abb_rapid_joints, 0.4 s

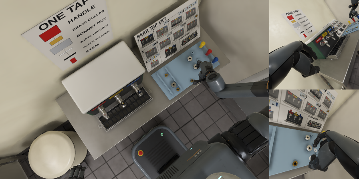R joints -24 87 -42 114 -9 -46 127, 332 -465 901, 1 0 -100, 74 -67 0, 13, tips 17 26 107, 26 67 109, 6 43 75, -13 40 66. L joints -40 41 9 92 -49 58 68, 330 371 976, 37 -39 -84, -60 59 -54, 22, tips 17 -27 123, 25 -66 124, 6 -66 125, -14 -66 121. Torso joints 843. Base. Camera 316 44 2107, 15 -13 -98, -65 -76 0
T_ROB_R: MoveAbsJ [-23.7,86.9,-42.0,114.4,-9.4,-45.6,126.6], vmax, fine, tool0;
T_ROB_R: g_MoveTo 12.8;
T_ROB_R: Set_thumb [17.1,25.8,107.5];
T_ROB_R: Set_index [25.8,66.8,109.0];
T_ROB_R: Set_middle [5.6,43.4,74.9];
T_ROB_R: Set_ring [-13.1,39.9,66.3];
T_ROB_L: MoveAbsJ [-39.6,40.9,8.9,92.3,-48.5,58.1,68.4], vmax, fine, tool0;
T_ROB_L: g_MoveTo 22.0;
T_ROB_L: Set_thumb [16.5,-27.4,123.2];
T_ROB_L: Set_index [25.2,-66.0,124.5];
T_ROB_L: Set_middle [5.6,-65.8,124.9];
T_ROB_L: Set_ring [-14.3,-66.2,121.0];
Set_torso [843.3];
Set_base [0.0,0.0,0.0];

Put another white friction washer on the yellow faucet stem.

T_ROB_R: MoveAbsJ [-21.7,79.2,-44.0,100.7,-12.9,-39.3,127.7], vmax, fine, tool0;
T_ROB_R: g_MoveTo 12.5;
T_ROB_R: Set_thumb [17.2,25.9,107.5];
T_ROB_R: Set_index [25.6,66.9,108.9];
T_ROB_R: Set_middle [5.6,44.0,74.2];
T_ROB_R: Set_ring [-13.3,39.9,65.9];
T_ROB_L: MoveAbsJ [-39.6,40.9,8.9,92.2,-48.5,58.2,68.4], vmax, fine, tool0;
T_ROB_L: g_MoveTo 22.2;
T_ROB_L: Set_thumb [16.8,-26.8,122.9];
T_ROB_L: Set_index [24.8,-66.0,124.4];
T_ROB_L: Set_middle [5.6,-65.6,124.7];
T_ROB_L: Set_ring [-14.0,-65.9,121.0];
